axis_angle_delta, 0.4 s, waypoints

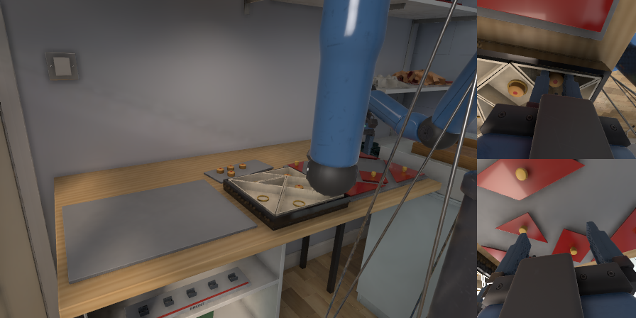R 540 -199 87, 0 0 -100, 0 -100 0, 94. L 358 39 35, 0 0 -100, -97 -24 0, 25. Base. Camera -404 554 438, 90 -27 -33, -28 -96 3

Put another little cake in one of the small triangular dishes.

right position: 0.0 0.0 0.0
left position: 0.0 0.0 0.5; rotation: -0.51 -0.84 0.17 0.1; gripper: 2.8
base: 0.0 0.0 0.0
